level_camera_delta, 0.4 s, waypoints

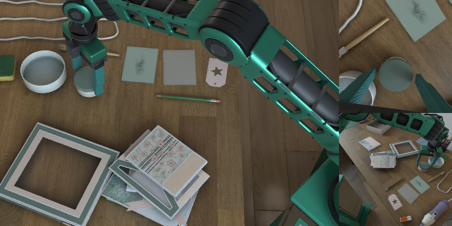R -206 1236 869, -5 100 -4, 62 0 -78, 94. Camera 1283, 1 85 52, 100 -1 0

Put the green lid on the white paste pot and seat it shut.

R502466501
